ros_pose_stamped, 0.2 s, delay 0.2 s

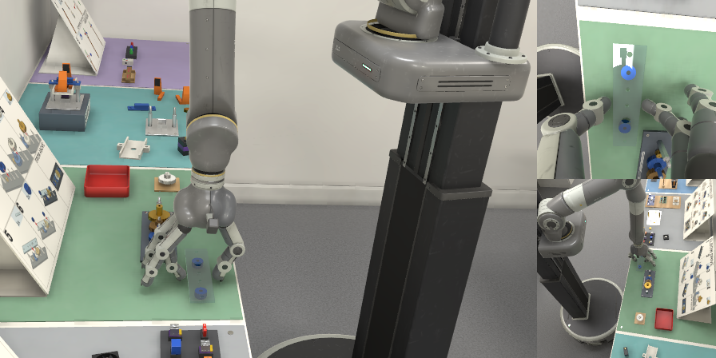R 451 97 789, 3 4 -100, 98 -17 3, 47, tips 0 -36 176, 30 97 176, 0 34 178, -30 96 175. Camera 750 1143 1502, -33 -84 -43, -94 33 10
pose: {position: {x: 0.4508, y: 0.0966, z: 0.7888}, orientation: {x: -0.765, y: -0.643, z: -0.027, w: 0.006}}
gripper: {position: 0.0474}
thumb: {thumb_x: 0.0000, thumb_y: -0.0362, thumb_z: 0.1757}
index: {index_x: 0.0303, index_y: 0.0966, index_z: 0.1755}
middle: {middle_x: 0.0000, middle_y: 0.0345, middle_z: 0.1777}
ring: {ring_x: -0.0303, ring_y: 0.0959, ring_z: 0.1750}

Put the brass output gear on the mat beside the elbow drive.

pose: {position: {x: 0.4509, y: 0.0967, z: 0.7988}, orientation: {x: -0.765, y: -0.643, z: -0.027, w: 0.006}}
gripper: {position: 0.0353}
thumb: {thumb_x: 0.0000, thumb_y: -0.0270, thumb_z: 0.1757}
index: {index_x: 0.0303, index_y: 0.1244, index_z: 0.1571}
middle: {middle_x: 0.0000, middle_y: 0.0258, middle_z: 0.1778}
ring: {ring_x: -0.0303, ring_y: 0.1243, ring_z: 0.1573}
